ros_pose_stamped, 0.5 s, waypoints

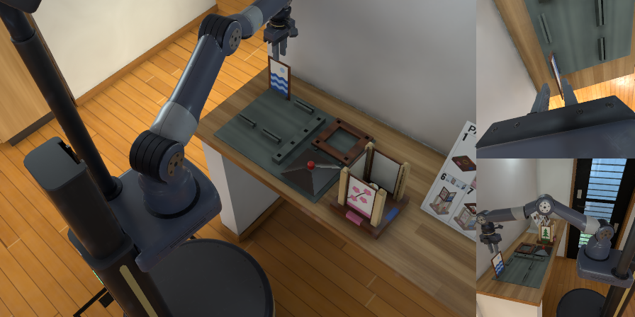R 689 195 194, -6 0 -100, -100 -6 6, 26. Base. Camera -236 -778 1298, 36 52 -78, 73 -67 -11
pose: {position: {x: 0.6887, y: 0.1948, z: 0.1942}, orientation: {x: 0.727, y: -0.686, z: -0.021, w: 0.019}}
gripper: {position: 0.0260}
base: {forward: 0.0000, left: 0.0000, turn_left: 0.000}

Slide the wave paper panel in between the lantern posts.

pose: {position: {x: 0.6840, y: 0.1954, z: 0.1571}, orientation: {x: 0.727, y: -0.686, z: -0.017, w: 0.016}}
base: {forward: 0.0000, left: 0.0001, turn_left: 0.000}
